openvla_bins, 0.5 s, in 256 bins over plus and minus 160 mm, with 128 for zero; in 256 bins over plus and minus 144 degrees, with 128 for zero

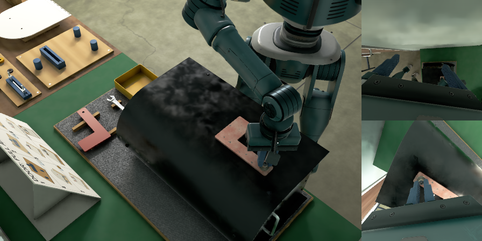R 204 97 985, 0 63 78, -100 2 -2, 12. L 426 -67 716, 27 76 60, -87 46 -19, 110. Base. Camera 1106, 0 -64 -77

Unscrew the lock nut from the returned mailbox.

128 128 128 128 95 88 0 128 128 128 128 128 128 255 128 128 128
